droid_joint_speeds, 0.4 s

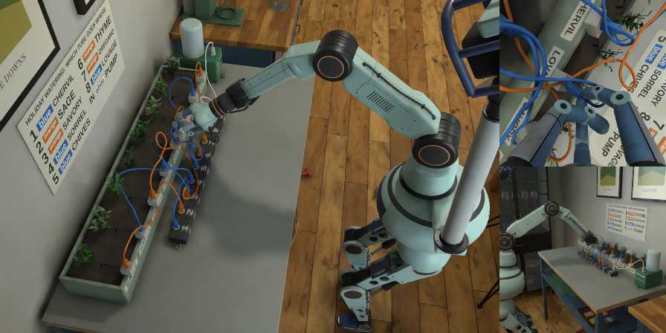R joints 11 44 84 109 32 -121, 749 -23 973, 79 34 -51, 52 7 85, 14, tips 0 26 103, 9 2 142, -9 3 142. Torso joints 275. Base. Camera 330 960 2072, 11 -63 -77, -98 -18 1

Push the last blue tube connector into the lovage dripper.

[-0.01, 0.03, -0.05, -0.02, -0.01, 0.03, 1.00, 0.000, 0.000, 0.000, 0.000, 0.000, 0.000, 0.000, 0.000, 0.000, 0.000, 0.000, 0.000, 0.000]
